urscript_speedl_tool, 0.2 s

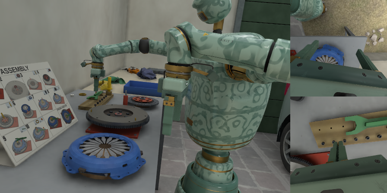R -258 284 1298, -1 100 0, 1 0 100, 3. L 88 197 572, 0 100 0, -32 0 -95, 110. Base. Camera 386, 2 23 97, 100 -9 0

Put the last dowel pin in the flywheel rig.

speedl(in_tool([-0.152, -0.129, -0.092, -0.01, 0.00, -0.25]), a=5) # right
rq_move(255) # right
speedl(in_tool([0.000, 0.000, 0.000, 0.00, 0.00, 0.00]), a=5) # left
rq_move(0) # left
set_base([0.000, 0.000, 0.00])
